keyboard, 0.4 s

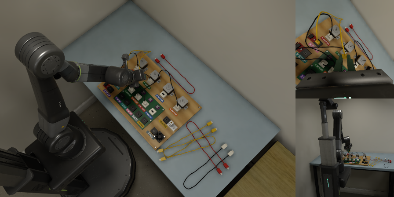R -108 1114 551, 36 85 39, 92 -39 2, 13. Base. Camera 1237, -7 93 37, 100 7 0

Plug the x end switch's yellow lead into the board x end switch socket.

> a38 f13 s77 i13 e21 j8 x13
